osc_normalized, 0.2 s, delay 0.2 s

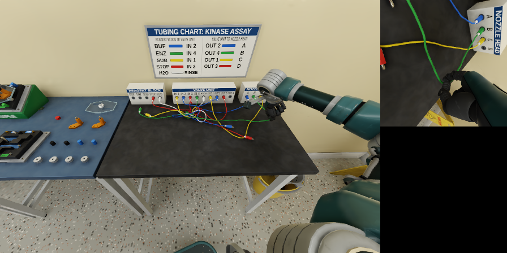R 409 -557 102, -62 -40 -68, 78 -43 -46, 0, tips 33 78 94, 29 110 121, 5 40 64, -10 37 59, -22 37 54. Base. Head -20 46. Camera 129 -34 536, 65 -24 -72, -34 -94 0

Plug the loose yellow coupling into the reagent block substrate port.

[-0.017, 0.022, 0.005, 0.000, 0.000, 0.000, 1.00, 0.000, 0.000, 0.000, 0.000, 0.000, 0.000, 0.000, 0.000, 0.000, 0.000, 0.000, 0.000, 0.000, 0.000, 0.000, 0.000, 0.000, 0.000, 0.000, 0.000]
